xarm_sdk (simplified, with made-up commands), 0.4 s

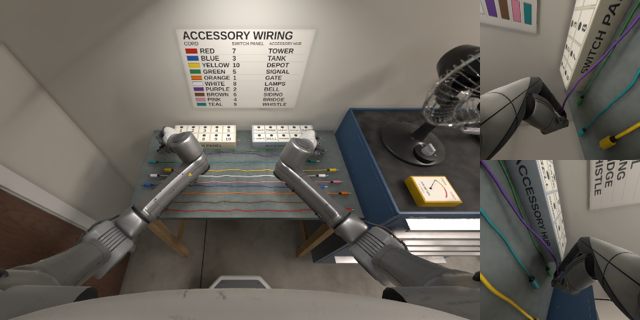R 642 -311 51, 6 -71 -70, 99 -2 11, 1, tips 16 38 135, 17 61 136, 7 48 68, -11 46 60. L 634 311 68, -1 71 -70, -99 -11 -9, 0, tips 16 -38 135, 17 -61 136, 7 -49 68, -11 -47 60. Base. Head 0 54. Camera 128 0 703, 58 0 -81, 0 -100 0
right.set_servo_cartesian([641.8, -310.7, 50.8, 171.4, 44.9, 82.9])
right.set_gripper_position(7)
right.move_thumb(16.4, 37.8, 134.6)
right.move_index(17.3, 61.3, 136.3)
right.move_middle(6.6, 48.4, 67.9)
right.move_ring(-10.7, 46.3, 60.1)
left.set_servo_cartesian([634.0, 310.9, 68.4, -172.7, 44.9, -78.5])
left.set_gripper_position(0)
left.move_thumb(16.4, -38.3, 135.2)
left.move_index(17.3, -60.5, 136.0)
left.move_middle(7.0, -48.6, 67.9)
left.move_ring(-11.1, -46.5, 60.3)
base.move(0.0, 0.0, 0.0)
head.move(0.1, 54.3)

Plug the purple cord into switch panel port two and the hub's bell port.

right.set_servo_cartesian([642.4, -271.5, 83.8, 168.4, 29.4, 74.2])
right.set_gripper_position(0)
right.move_thumb(18.6, 47.6, 131.7)
right.move_index(18.8, 51.6, 133.2)
right.move_middle(6.6, 48.4, 68.9)
right.move_ring(-10.6, 45.7, 60.4)
left.set_servo_cartesian([642.4, 323.3, 116.2, -170.2, 29.4, -70.5])
left.move_thumb(18.7, -59.2, 128.0)
left.move_index(20.6, -42.0, 128.8)
left.move_middle(6.9, -48.0, 68.1)
left.move_ring(-11.1, -46.0, 60.6)
base.move(0.0, -0.1, 0.0)
head.move(0.2, 54.3)
